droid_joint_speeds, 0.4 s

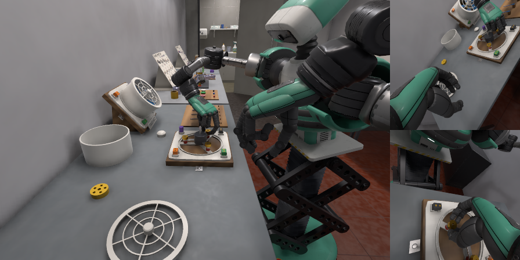R joints 113 34 -101 99 135 -75 -80, 406 -16 908, 0 1 -100, -73 68 1, 19, tips 14 30 123, 24 65 125, 7 64 124, -10 40 60, -22 40 54. L joints 109 108 -67 125 116 -79 -13, 366 357 1048, 0 -1 -100, -82 58 0, 24, tips 15 -27 124, 24 -67 125, 6 -66 125, -10 -41 66, -21 -39 60. Torso joints 180. Camera 523 656 1237, -9 -90 -43, -99 11 -1

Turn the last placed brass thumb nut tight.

[-0.08, -0.71, 0.07, -0.53, -0.25, -1.19, -1.70, 0.84, 0.004, 0.003, 0.003, 0.000, -0.004, 0.003, 0.000, -0.005, 0.005, 0.000, 0.000, 0.013, 0.002, -0.002, 0.012, -0.01, 0.00, -0.01, 0.00, -0.01, 0.01, 0.00, 0.75, 0.000, 0.000, 0.000, 0.000, 0.000, 0.000, 0.000, 0.000, 0.000, 0.000, 0.000, 0.000, 0.000, 0.000, 0.000, 0.003]
